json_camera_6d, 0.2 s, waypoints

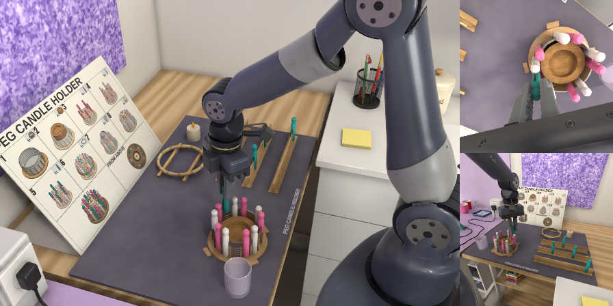R -8 81 969, 0 79 61, 51 52 -68, 13. Base. Camera 1567, -1 -80 -60
{"arm": {"position": [-0.008, 0.081, 0.969], "rotation": [0.857, -0.313, 0.409, 0.515, 0.521, -0.681], "gripper": 0.013}, "base": [0.000, 0.000, 0.000]}

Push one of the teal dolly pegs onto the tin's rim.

{"arm": {"position": [-0.008, 0.094, 0.979], "rotation": [0.858, -0.312, 0.409, 0.514, 0.520, -0.682], "gripper": 0.010}, "base": [0.000, 0.000, 0.000]}
